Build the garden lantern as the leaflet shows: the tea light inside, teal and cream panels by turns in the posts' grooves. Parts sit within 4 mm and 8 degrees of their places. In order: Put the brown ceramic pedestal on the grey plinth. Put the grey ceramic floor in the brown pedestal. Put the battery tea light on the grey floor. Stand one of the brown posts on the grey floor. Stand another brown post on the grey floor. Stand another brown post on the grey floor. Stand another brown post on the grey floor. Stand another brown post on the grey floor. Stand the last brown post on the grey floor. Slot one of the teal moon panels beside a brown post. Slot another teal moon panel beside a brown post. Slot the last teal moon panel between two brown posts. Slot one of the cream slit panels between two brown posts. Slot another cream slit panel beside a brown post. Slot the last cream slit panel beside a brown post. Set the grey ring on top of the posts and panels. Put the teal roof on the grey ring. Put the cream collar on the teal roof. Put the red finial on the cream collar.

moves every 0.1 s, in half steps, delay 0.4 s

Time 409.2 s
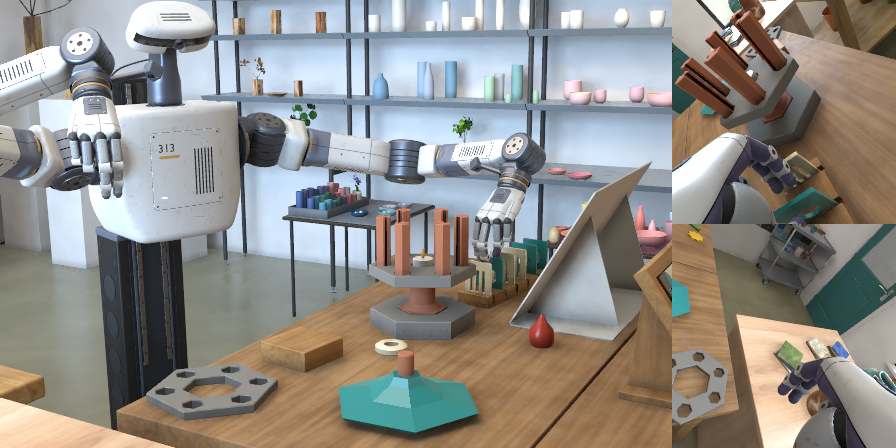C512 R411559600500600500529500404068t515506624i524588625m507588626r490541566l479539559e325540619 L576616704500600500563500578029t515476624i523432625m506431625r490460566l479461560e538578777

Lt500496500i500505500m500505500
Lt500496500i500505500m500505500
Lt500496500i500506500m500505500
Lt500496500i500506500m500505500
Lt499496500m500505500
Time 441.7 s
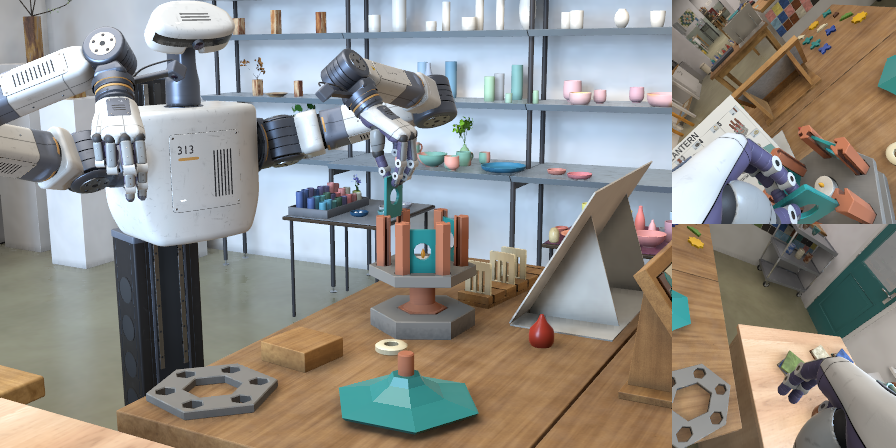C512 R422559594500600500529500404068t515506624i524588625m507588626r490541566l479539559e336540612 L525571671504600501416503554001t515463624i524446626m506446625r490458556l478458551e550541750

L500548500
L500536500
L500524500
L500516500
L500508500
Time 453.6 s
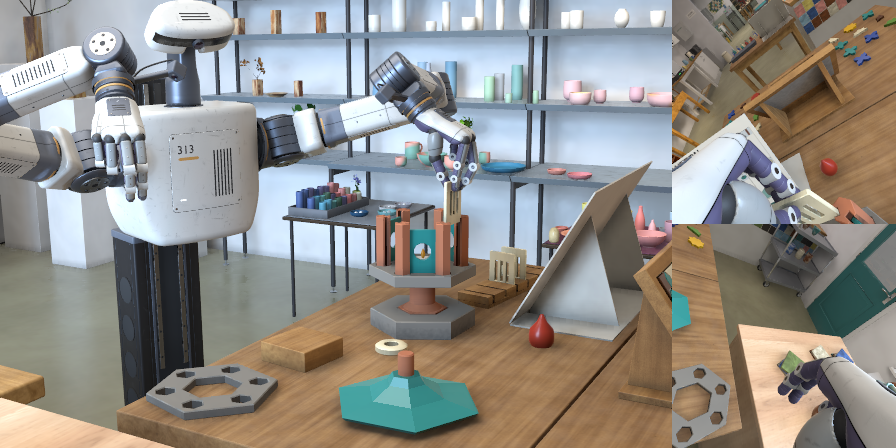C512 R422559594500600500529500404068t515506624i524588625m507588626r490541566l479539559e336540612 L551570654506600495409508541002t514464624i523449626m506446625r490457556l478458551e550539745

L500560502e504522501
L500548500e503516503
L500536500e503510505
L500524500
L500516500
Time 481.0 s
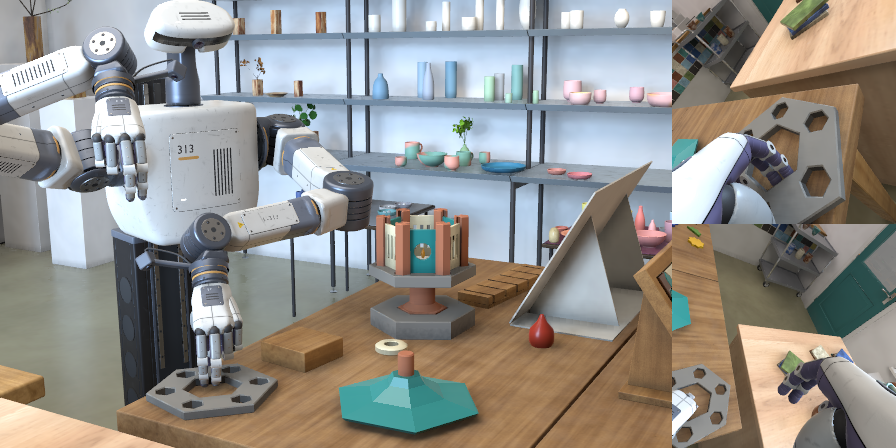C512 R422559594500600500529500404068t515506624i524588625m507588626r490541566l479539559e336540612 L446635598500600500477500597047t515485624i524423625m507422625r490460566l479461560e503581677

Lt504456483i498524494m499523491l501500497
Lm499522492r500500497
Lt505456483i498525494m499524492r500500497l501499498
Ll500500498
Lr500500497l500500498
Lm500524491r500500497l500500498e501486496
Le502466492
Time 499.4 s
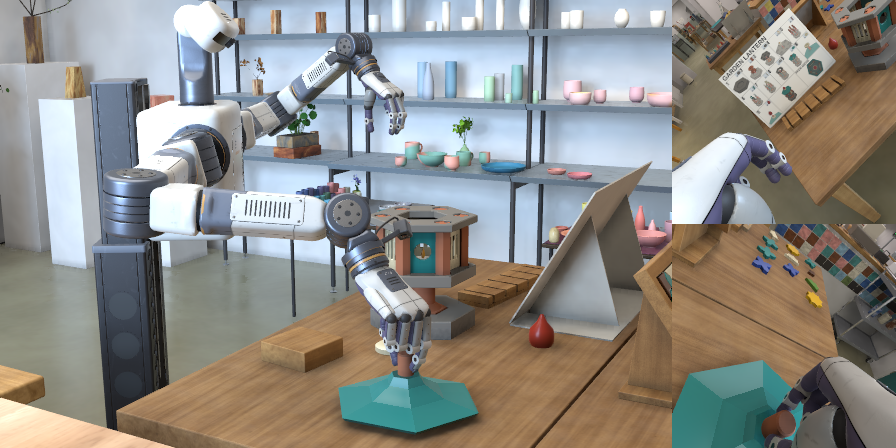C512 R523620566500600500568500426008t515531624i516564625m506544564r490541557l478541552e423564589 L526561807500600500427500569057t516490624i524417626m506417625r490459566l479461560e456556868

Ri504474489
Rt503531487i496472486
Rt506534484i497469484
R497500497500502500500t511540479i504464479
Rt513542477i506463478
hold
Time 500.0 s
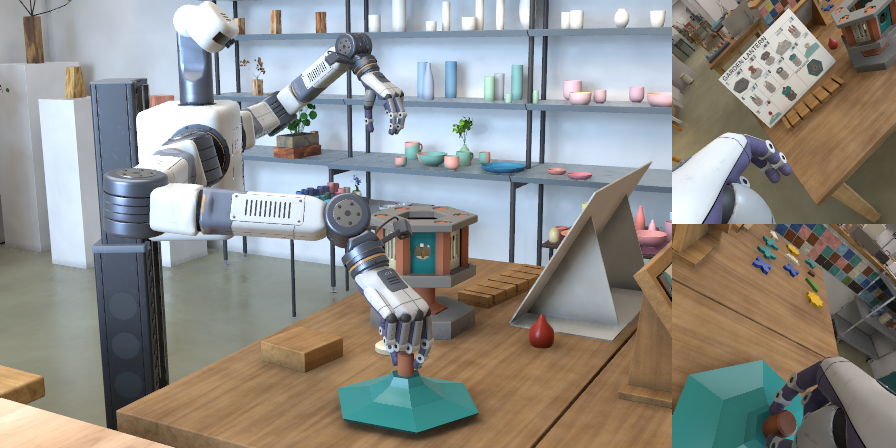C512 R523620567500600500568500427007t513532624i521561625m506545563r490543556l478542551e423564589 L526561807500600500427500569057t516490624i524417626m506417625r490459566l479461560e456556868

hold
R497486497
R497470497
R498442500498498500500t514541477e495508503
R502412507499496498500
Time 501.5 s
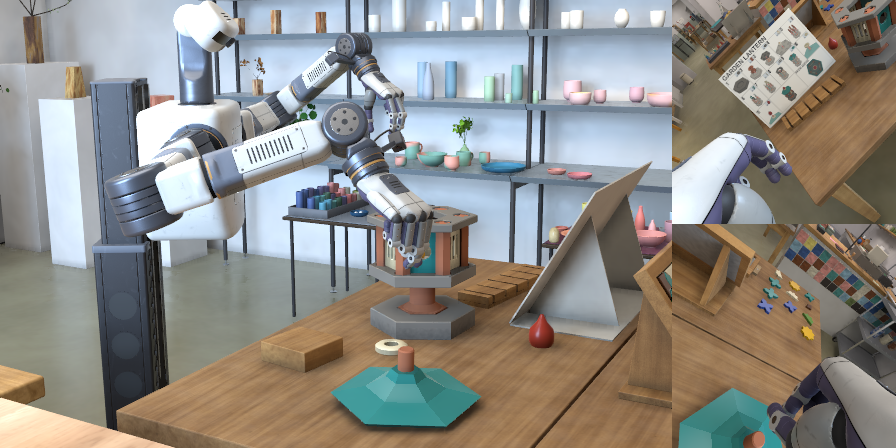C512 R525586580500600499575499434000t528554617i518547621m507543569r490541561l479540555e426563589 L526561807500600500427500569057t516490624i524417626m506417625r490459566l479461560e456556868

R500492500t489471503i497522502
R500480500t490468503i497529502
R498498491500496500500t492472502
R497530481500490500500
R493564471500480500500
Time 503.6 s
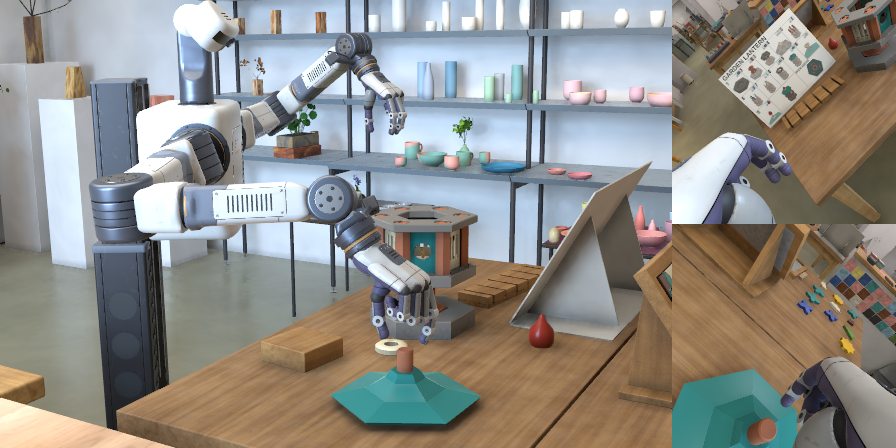C512 R523611570500600500591500460030t515516624i515578625m507544574r490540566l479539560e419566590 L526561807500600500427500569057t516490624i524417626m506417625r490459566l479461560e456556868

R502524500t500503500i500495500
R500518500t500504500i500495500
R500512500i500495500
Rt500504500i500495500
R500502500t500504500i500497500
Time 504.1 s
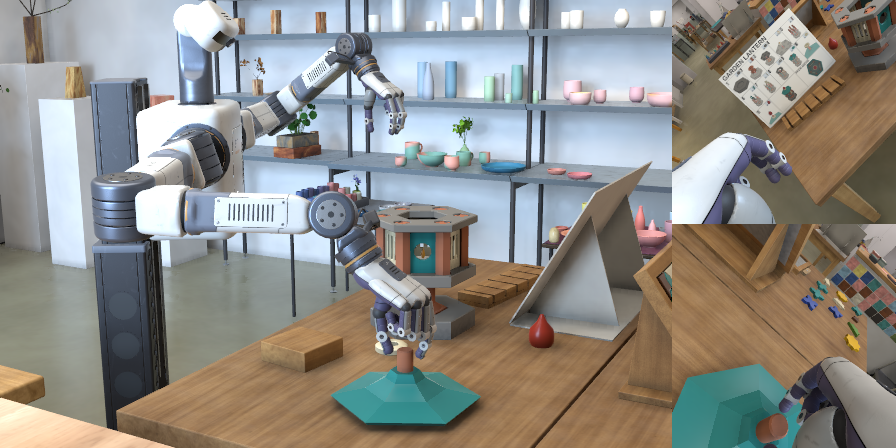C512 R523617570500600500591500460020t515522624i515570625m507544574r490540566l479539560e419566590 L526561807500600500427500569057t516490624i524417626m506417625r490459566l479461560e456556868

Rt500504500i500501500
Rt500504500i500501500
Rt500507498i501490497r500500499
Rt502523492i504473490m500500497r500500497l500500498
Rt505537482i508460479l501500497
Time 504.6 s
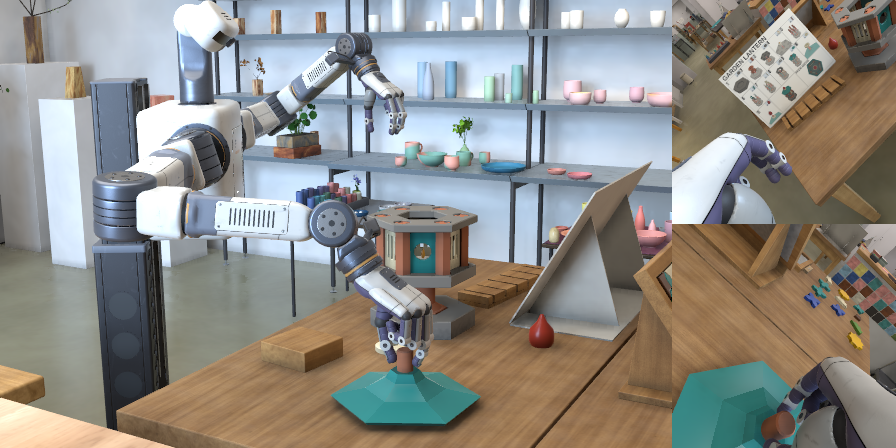C512 R523620570500600500591500459012t515527624i515565626m507544574r490540566l479539560e419565590 L526561807500600500427500569057t516490624i524417626m506417625r490459566l479461560e456556868

Rt505541478i509458475m500500497r500500497
Rt506541478m500500497r500500497l501501497
R500492500m500500497r500500497
R500478500t506540479i509458475m500500497r500500497l500500498
R500452500i509457475m500500497r500501497l500500498
R502418500
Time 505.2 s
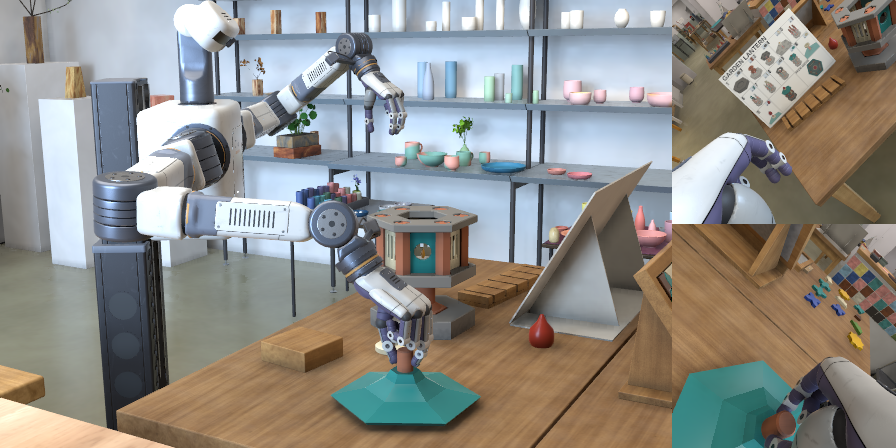C512 R523620570500600500591500460008t515531624i515563625m507544572r490540563l479539557e419566590 L526561807500600500427500569057t516490624i524417626m506417625r490459566l479461560e456556868

R502388509m500500497r500501497l500501498
R502366517
R504364532m500500497r500501498l500501498e519498499
R508372549
R510388568
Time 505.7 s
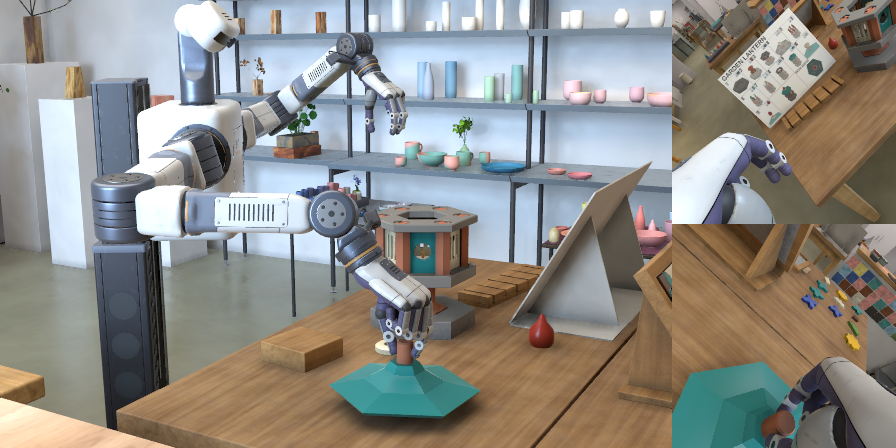C512 R523614569499600500591501459007t515532624i515563625m507544567r490541559l479540554e419565590 L527561806500600500427500569057t516490624i524417626m506417625r490459566l479461560e456556868

R512400585m500501499r500501499l500501499
R514408594
R515414598
R514418600
R515426605
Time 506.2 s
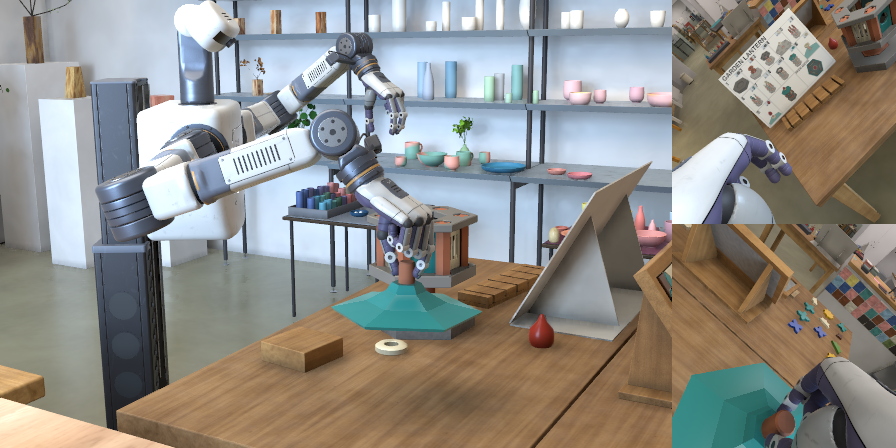C512 R525586578500600500591500459007t515532624i515563625m507544564r490542557l478541552e424564589 L527561807500600500427500569057t516490624i524417626m506417625r490459566l479461560e456556868

R516440609
R517456615
R517472622e559462511
R517484624e562458515
R517490622
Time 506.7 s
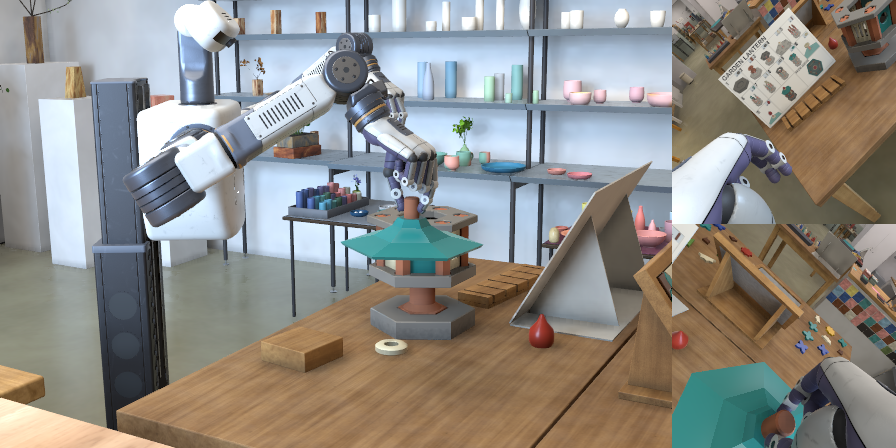C512 R528567602500600500591500459008t516532624i515563625m507545563r490542556l478542551e436557589 L527561807500600500427500569057t516490624i524417626m506417625r490459566l479461560e456556868

R517494622
R516496617
R514498609
R512498594
R509500579e550472529
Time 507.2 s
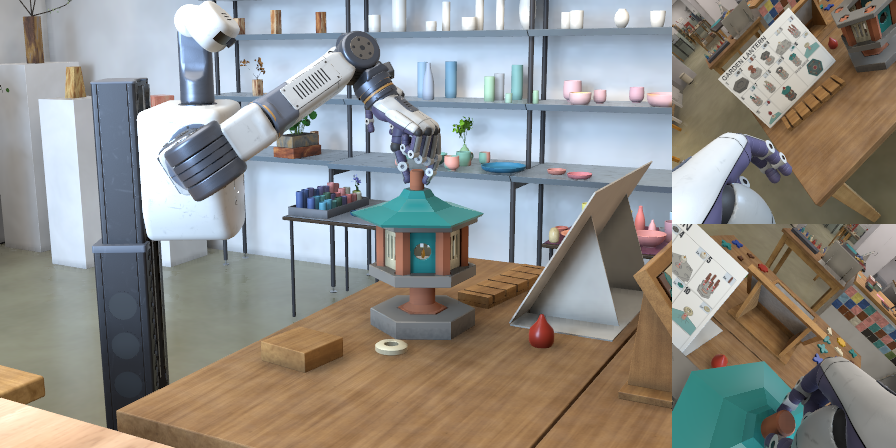C512 R533562631500600500591500459008t516532624i515563625m507545563r490542556l478542551e452548593 L526561807500600500427500569057t516490624i524417626m506417625r490459566l479461560e456556868

R508500560e539476526
R504500542e525484516
R501496527e516492510
Re507496504
hold
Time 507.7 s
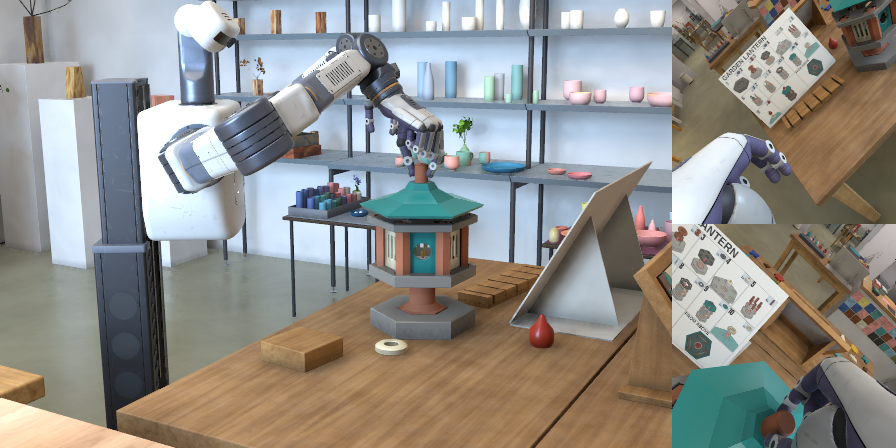C512 R537564657500600500591500459008t516531624i515563625m507545563r490542556l478542551e468540601 L527561807500600500427500569057t516490624i524417626m506417625r490459566l479461560e456556868

hold
hold
hold
hold
hold
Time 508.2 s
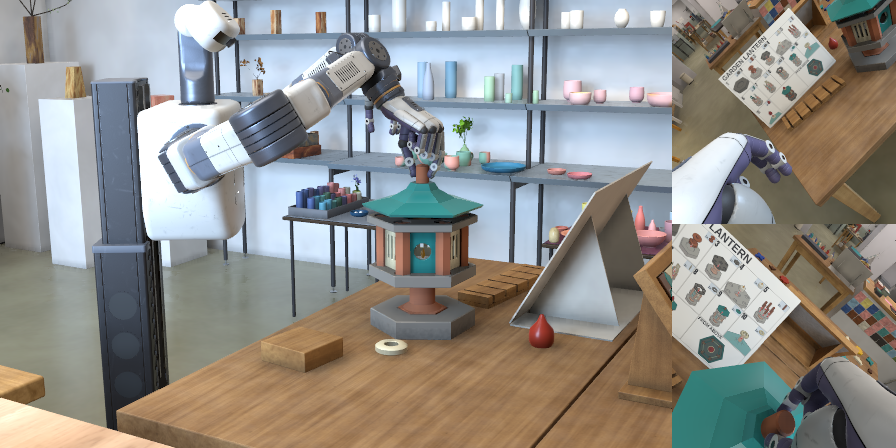C512 R538565663500600500591500459008t516532624i515563625m507545563r490542556l478542551e473538604 L527561807500600500427500569057t516490624i524417626m506417625r490459566l479461560e456556868

R497490503
Rt504540479
hold
hold
hold
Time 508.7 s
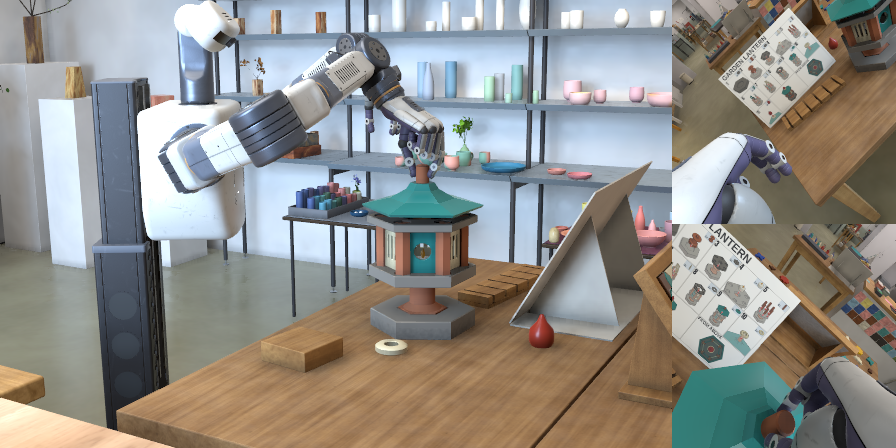C512 R538565663500600500591500460008t516532624i515563625m507545563r490542556l478542551e473538604 L527561807500600500427500569057t516490624i524417626m506417625r490459566l479461560e456556868

R496494501500496498500
R496498501499492496500
R496502501
R498502500
R498502500
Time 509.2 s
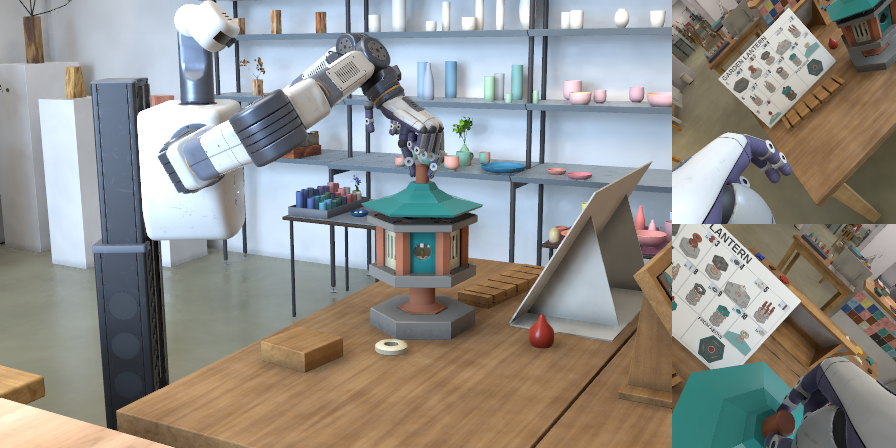C512 R538565663500600500591500459008t515532624i515563625m507545563r490542556l478542551e473538604 L527561807500600500427500569057t516490624i524417626m506417625r490459566l479461560e456556868

R500502500
R498504501
R498506500
R498504500
hold
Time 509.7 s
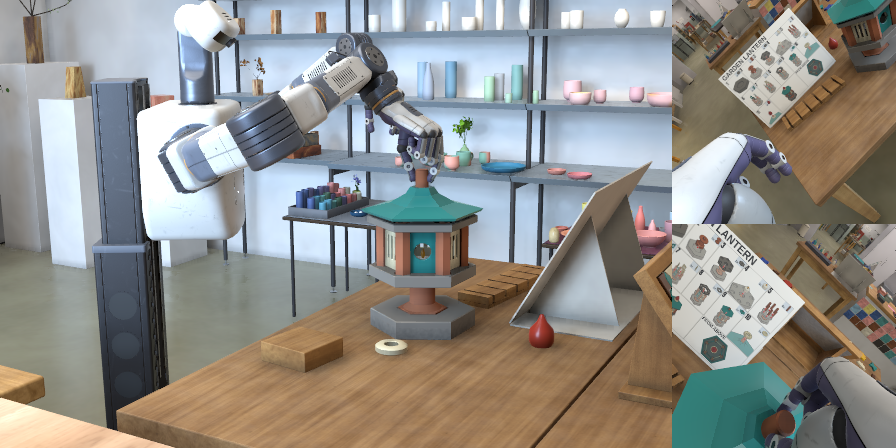C512 R537567663501600500593499463008t515532624i515563625m507545563r490542556l478542551e472540603 L527561807500600500427500569057t516490624i524417626m506417625r490459566l479461560e456556868

R498500500500500500500
hold
hold
R498506500t503527489i506470487
R500504500t500507498i501492498
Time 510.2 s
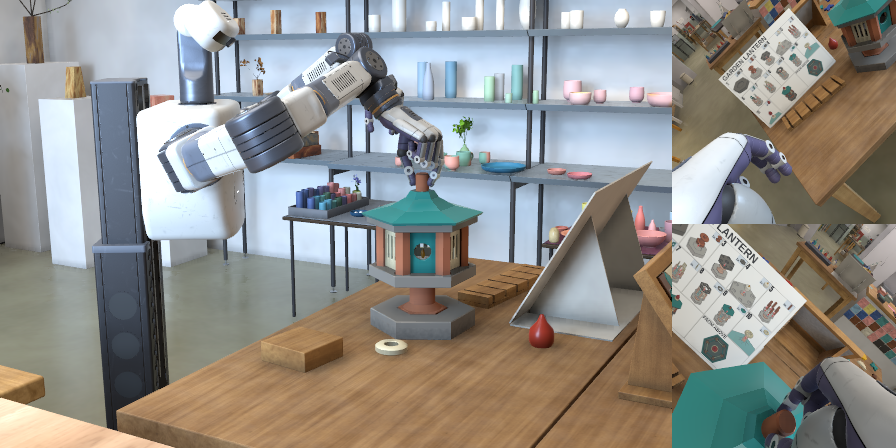C512 R537569663502600500593498463008t515532624i515563625m507545563r490542556l478542551e471541602 L526561807500600500427500569057t516490624i524417626m506417625r490459566l479461560e456556868

R500500500t500499500i500502500
R500496500t500496500i500503500
R498482500t500492500i500506500m500500501r500500501l500500501
R497470495t500479500i500519500m500499505r500500503l501498504
R486476474502498500500t500472500i500528500m500500506r500499504l500499503
R474494446502498499500t500479500i500520499m499500506r500498507l501498505
R463520419507496498500i500509499m499500506r500500504l500500503
R456542404509494498500r500500504l500500503
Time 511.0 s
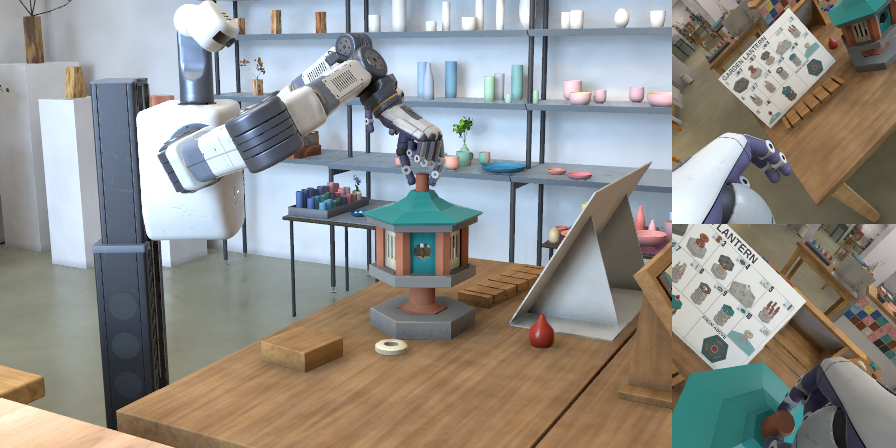C512 R537568663502600500593498463014t515527624i515567625m507545563r490542556l478542551e471541602 L526561807500600500427500569057t516490624i524417626m506417625r490459566l479461560e456556868

R455556400511494497500m500499504r500500502l500500502
R456562404511492497500
R460574414511492497500r500500502
R465586427511492497500r500499501l501500501
R474602446511492497500r500499501e399542502
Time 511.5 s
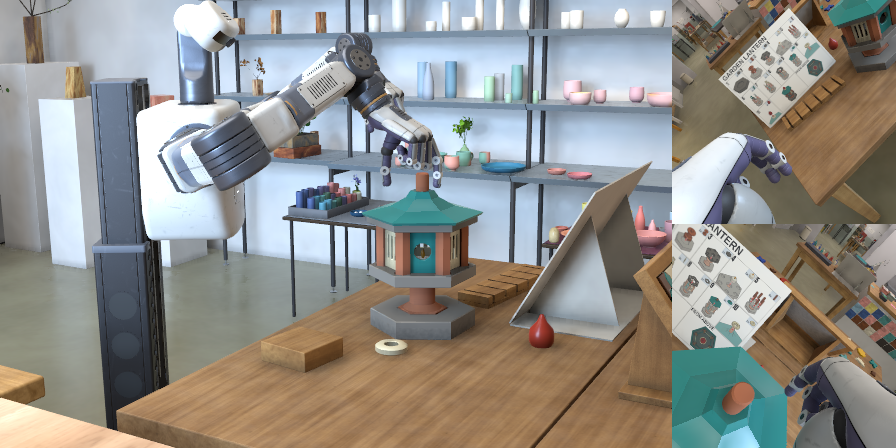C512 R531569649503600504594499465053t515501624i515592625m506544572r490541563l478540557e456548594 L526561807500600500427500569057t516490624i524417626m506417625r490459566l479461560e456556868

R486612466511492497500e422534505 Le502504500
R494620484511492499500l500499501e445520505
R498618493511492499500e462508505
R499614498511494499500e479502503
R500604498509496498500e491502502
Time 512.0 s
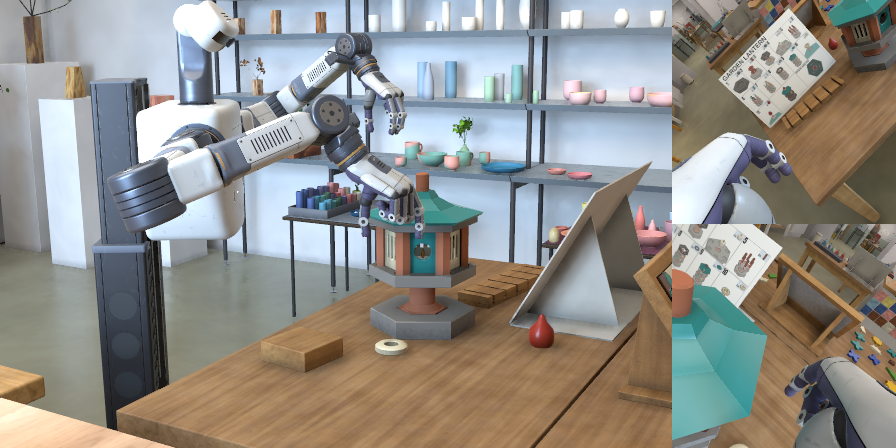C512 R522588629505599514596499471053t515501624i515593625m506543574r490540566l479540559e426562589 L526561807500600500427500569057t516490624i524417626m506417625r490459566l479461560e456556868

R500590498507496498500
R500570500
R500554500502498499500
R500538500
R500520500
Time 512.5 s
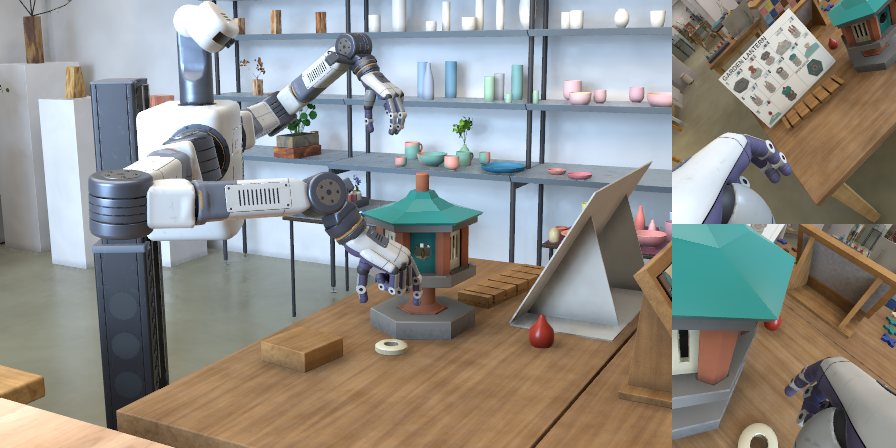C512 R521617627505597523597500477053t515501624i515593625m506543574r490540566l479539560e417565590 L526561807500600500427500569057t516490624i524417626m506417625r490459566l479461560e456556868

hold
hold
hold
hold
R502500499
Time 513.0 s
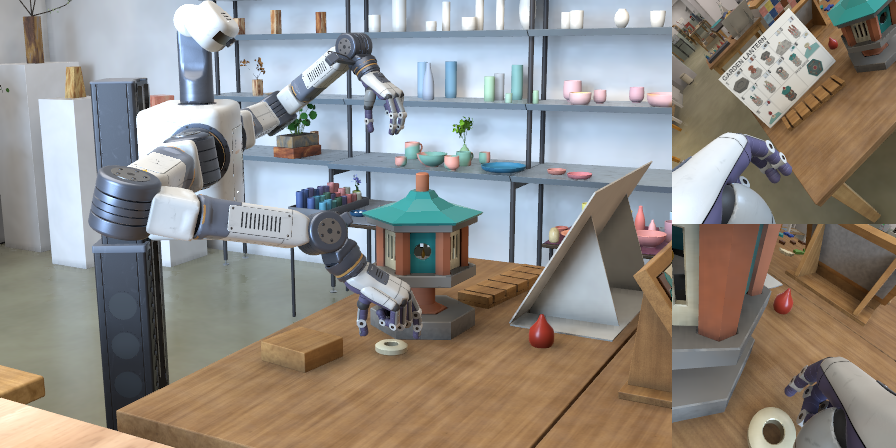C512 R521630627506597525598500479053t515501624i515593625m506543574r490540566l479539560e419564590 L526561807500600500427500569057t516490624i524417626m506417625r490459566l479461560e456556868

hold
R502502499
hold
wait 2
R498508500t500506500i500494500
R498516500
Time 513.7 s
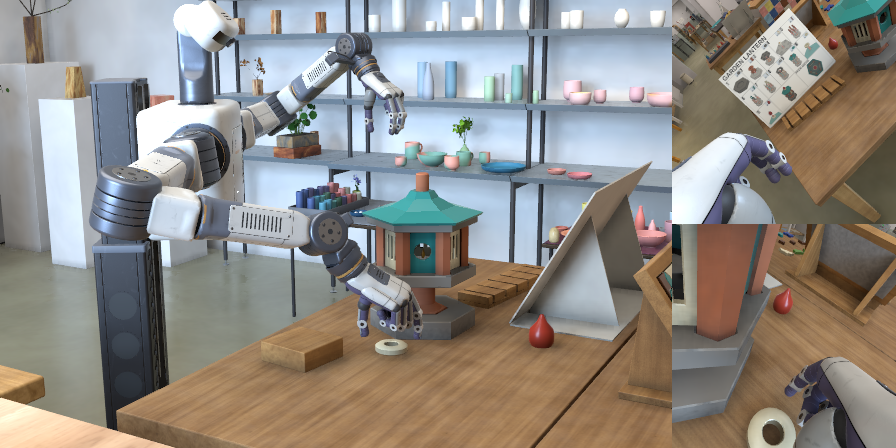C512 R521630627506597525598500479053t515501624i515593625m506543574r490540566l479539560e419564590 L526561807500600500427500569057t516490624i524417626m506417625r490459566l479461560e456556868

R498522500501500502500t500506500i500494500
R500522500t500506500i500494500
R500518500t500505500i500494500
R500512500t500505500i500494500
Rt500505500i500494500
R500502500i500495500
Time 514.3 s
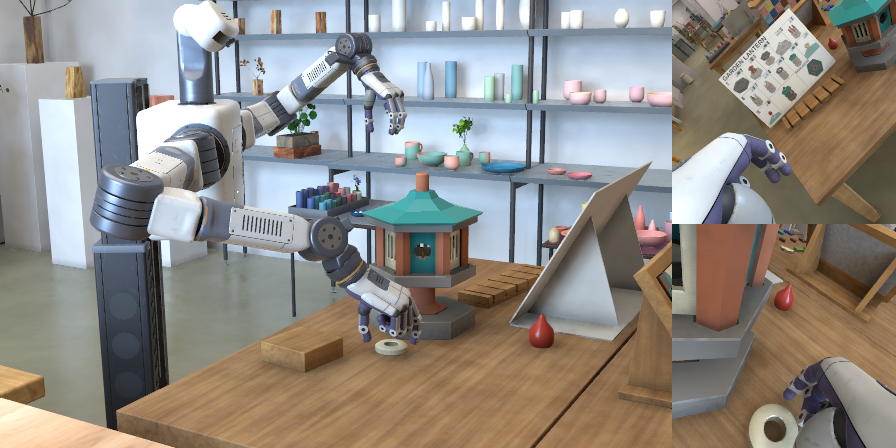C512 R521632627505597525598500479044t515506624i515587625m506543574r490540566l479539560e420564590 L526561807500600500427500569057t516490624i524417626m506417625r490459566l479461560e456556868

Rt500501500i500498500
Rt501506500i501494500m500500498r500500499l500501499
Rt500511499i501489499m500500497r500500497l501500497
Rt500513499i501487499m500500497
Rt500514498i501486498m500500497r500500497l501501497
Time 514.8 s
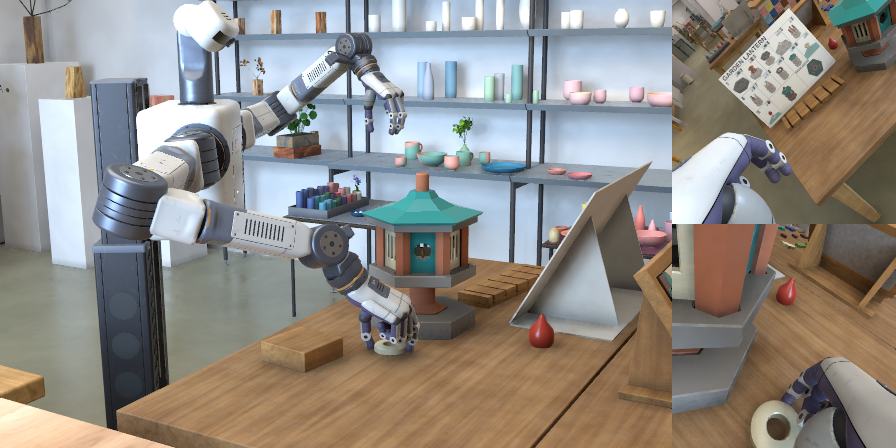C512 R521635627505597526598501479035t515512624i515580625m506543574r490540566l479539560e421564590 L526561807500600500427500569057t516490624i524417626m506417625r490459566l479461560e456556868

Rt500514498m500500497r500500497l501500497
Rm500500497l500500498
Rm500500497r500500497l500500498
hold
R500492500m500500497r500501497l500501498
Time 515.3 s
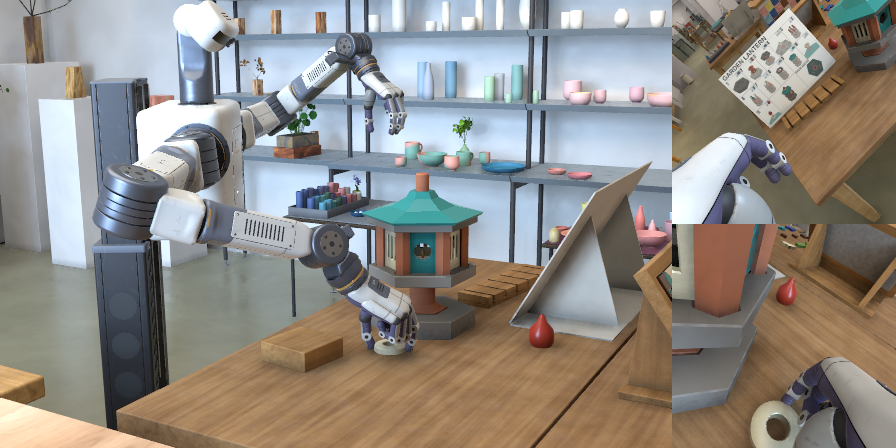C512 R521635627505597526598501479033t515513624i515578625m506544571r490540563l479539557e421564590 L526561807500600500427500569057t516490624i524417626m506417625r490459566l479461560e456556868

R500478500
R500454500500498500500t501514499m500500497l500501498
R500428500500496500500r499501499
R500406500500494500500e479508503
R500390500500490500500m500501499r499501499l500501499e485508502
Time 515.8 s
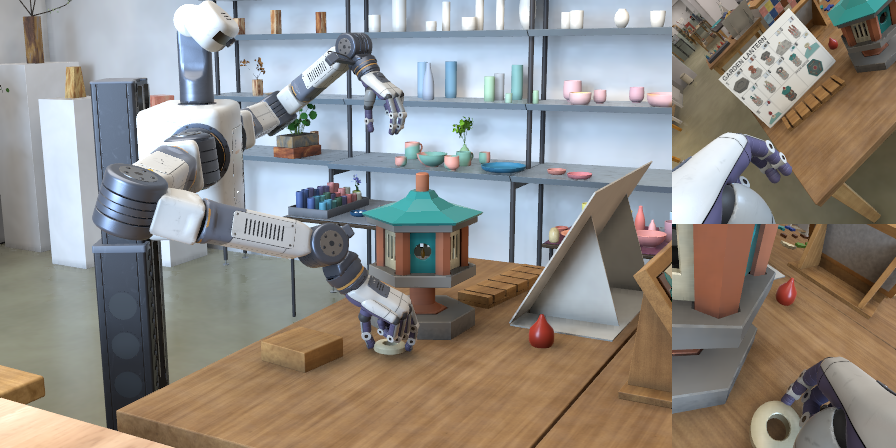C512 R521634627505597526598501479033t515513624i515578625m506544566r491540558l479540553e421564590 L526561807500600500427500569057t516490624i524417626m506417625r490459566l479461560e456556868

R500382500500488500500e494506500
R501380502500486500500e506504500
R501382502502486500500m500501499r500502499
R502378500502486500500
R503382503500486502500
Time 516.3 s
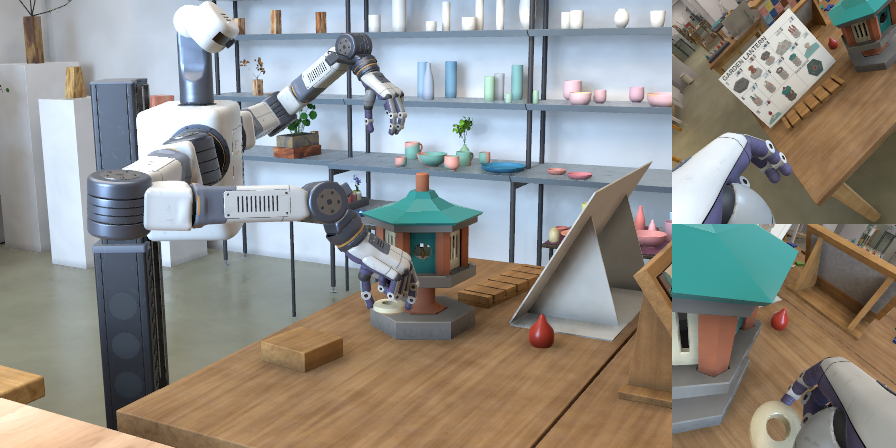C512 R521613627504597526599501484034t515513624i515578625m506544563r490541557l478541551e417565590 L526561807500600500427500569057t516490624i524417626m506417625r490459566l479461560e456556868

R507382512500486502500
R517390531500486500500
R526402552502486500500
R535418573502486500500
R544434587500486500500
